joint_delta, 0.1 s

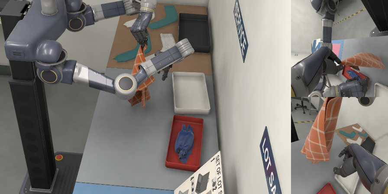R joints 1 83 -57 41 98 -103 -68, 522 27 1061, -13 -5 -99, -41 91 0, 26, tips 15 18 124, 15 75 126, 6 44 74, -10 40 66, -21 39 60. L joints 21 98 -52 79 115 -100 -68, 434 13 1229, 32 -15 -94, 66 74 11, 0, tips 13 -38 125, 17 -50 125, 6 -45 62, -10 -43 56, -22 -42 51. Torso joints 603. Base. Camera 508 -1517 2175, -3 78 -63, 100 7 4

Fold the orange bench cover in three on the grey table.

R499498500507499500490501t500499501i500500500m499500500r500500500l500500500 L508496503513494513519500t503487496i502510496m500501501r500500500l501501500 B500500500
